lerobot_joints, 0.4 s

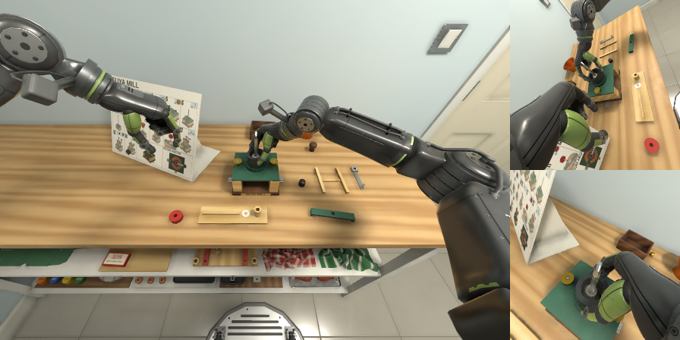R joints 82 32 -77 96 73 -60 60, 536 -3 123, -17 42 -89, 97 25 -7, 52, tips 15 13 125, 24 80 126, 6 80 125, -10 43 56, -22 42 51. L joints 102 63 -76 106 115 -77 -17, 430 212 244, 0 -1 -100, -43 90 0, 22, tips 15 -21 125, 15 -73 126, 7 -43 74, -10 -40 66, -21 -39 59. Torso joints 408. Base. Head 0 46. Camera 104 2 498, 70 0 -72, 0 -100 0
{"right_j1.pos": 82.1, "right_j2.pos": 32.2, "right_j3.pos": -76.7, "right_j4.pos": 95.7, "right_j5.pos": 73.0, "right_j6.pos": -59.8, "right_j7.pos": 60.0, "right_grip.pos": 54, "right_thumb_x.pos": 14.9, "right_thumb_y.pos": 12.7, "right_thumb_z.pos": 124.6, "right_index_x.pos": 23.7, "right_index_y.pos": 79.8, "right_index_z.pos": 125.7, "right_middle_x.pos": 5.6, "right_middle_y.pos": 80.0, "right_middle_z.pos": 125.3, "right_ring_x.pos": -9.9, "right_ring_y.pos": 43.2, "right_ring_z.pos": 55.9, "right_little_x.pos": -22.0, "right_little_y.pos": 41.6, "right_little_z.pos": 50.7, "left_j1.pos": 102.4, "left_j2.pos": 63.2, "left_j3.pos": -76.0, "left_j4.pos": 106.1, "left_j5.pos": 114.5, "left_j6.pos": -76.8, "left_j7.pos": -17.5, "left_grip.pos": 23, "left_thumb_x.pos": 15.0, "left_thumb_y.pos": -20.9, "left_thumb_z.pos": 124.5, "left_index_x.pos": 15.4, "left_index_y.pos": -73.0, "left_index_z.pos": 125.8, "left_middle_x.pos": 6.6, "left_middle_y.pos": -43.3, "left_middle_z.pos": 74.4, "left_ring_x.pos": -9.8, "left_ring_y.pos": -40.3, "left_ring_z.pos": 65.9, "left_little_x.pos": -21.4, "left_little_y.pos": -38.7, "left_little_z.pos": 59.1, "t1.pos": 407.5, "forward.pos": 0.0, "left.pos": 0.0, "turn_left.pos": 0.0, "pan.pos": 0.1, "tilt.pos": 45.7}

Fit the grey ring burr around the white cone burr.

{"right_j1.pos": 81.5, "right_j2.pos": 32.4, "right_j3.pos": -76.7, "right_j4.pos": 95.7, "right_j5.pos": 72.1, "right_j6.pos": -58.7, "right_j7.pos": 59.7, "right_grip.pos": 39, "right_thumb_x.pos": 16.4, "right_thumb_y.pos": 34.7, "right_thumb_z.pos": 121.6, "right_index_x.pos": 22.8, "right_index_y.pos": 69.0, "right_index_z.pos": 124.4, "right_middle_x.pos": 6.4, "right_middle_y.pos": 69.1, "right_middle_z.pos": 123.0, "right_ring_x.pos": -10.1, "right_ring_y.pos": 43.0, "right_ring_z.pos": 55.8, "right_little_x.pos": -21.6, "right_little_y.pos": 41.7, "right_little_z.pos": 51.0, "left_j1.pos": 102.4, "left_j2.pos": 63.2, "left_j3.pos": -76.0, "left_j4.pos": 106.0, "left_j5.pos": 114.5, "left_j6.pos": -76.8, "left_j7.pos": -17.5, "left_grip.pos": 23, "left_thumb_x.pos": 15.3, "left_thumb_y.pos": -20.7, "left_thumb_z.pos": 124.5, "left_index_x.pos": 15.4, "left_index_y.pos": -73.6, "left_index_z.pos": 125.8, "left_middle_x.pos": 6.6, "left_middle_y.pos": -43.4, "left_middle_z.pos": 74.1, "left_ring_x.pos": -9.8, "left_ring_y.pos": -40.2, "left_ring_z.pos": 66.0, "left_little_x.pos": -20.6, "left_little_y.pos": -38.9, "left_little_z.pos": 58.4, "t1.pos": 407.6, "forward.pos": 0.0, "left.pos": 0.0, "turn_left.pos": 0.0, "pan.pos": 0.1, "tilt.pos": 45.7}
